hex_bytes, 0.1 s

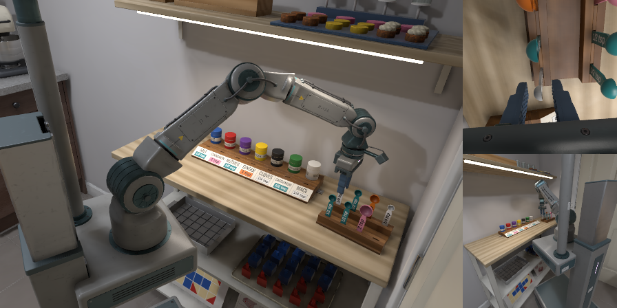R 391 605 861, 1 100 -1, -62 0 -78, 29. Base. Camera 1544, 3 50 86, 100 -6 0

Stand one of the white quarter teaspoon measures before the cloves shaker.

7FF800805800800800BC8800800800
